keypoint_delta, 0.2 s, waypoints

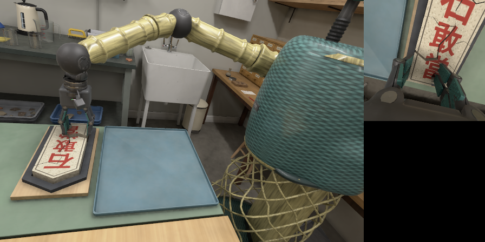R -269 422 577, 0 100 0, -97 0 -24, 60. Camera 1306, 10 49 87, 98 -21 0

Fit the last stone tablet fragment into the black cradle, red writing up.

R500506500487499498514500503
